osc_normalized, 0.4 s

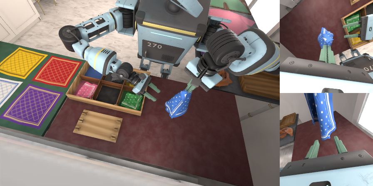R 427 20 209, 20 89 -42, 98 -21 0, 50. L 463 135 377, -1 -1 -100, -66 -75 2, 2. Base. Camera 788 -37 793, -51 -4 -86, -22 97 9

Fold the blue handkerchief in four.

[-0.034, 0.093, 0.047, 0.001, 0.000, 0.028, 0.15, 0.000, 0.000, 0.000, 0.000, 0.000, 0.000, 0.99, 0.000, 0.000, 0.000]
